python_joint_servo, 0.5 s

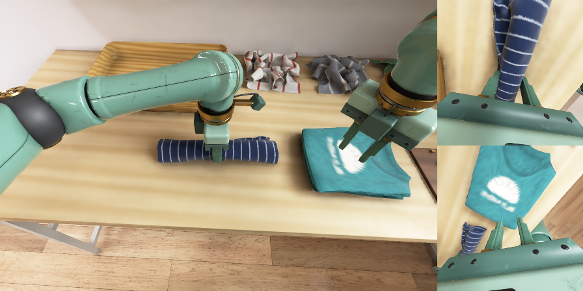R joints 138 53 -127 124 -103 86 -98, 439 -246 902, -1 -1 -100, -71 -71 1, 30. L joints 85 16 -81 95 112 -118 31, 490 23 809, 0 0 -100, -100 -7 0, 43. Torso joints 215. Base. Head 3 54. Camera 195 3 1237, 58 3 -81, 5 -100 0
right.servo_j([2.404, 0.920, -2.216, 2.159, -1.790, 1.507, -1.705])
right.gripper.move(0.030)
left.servo_j([1.488, 0.271, -1.405, 1.663, 1.958, -2.055, 0.538])
left.gripper.move(0.043)
torso.move(0.215)
base.move(0.000, 0.000, 0.000)
head.move(0.050, 0.950)

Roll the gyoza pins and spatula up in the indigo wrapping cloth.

left.servo_j([1.543, 0.277, -1.405, 1.675, 2.027, -2.076, 0.563])
left.gripper.move(0.036)
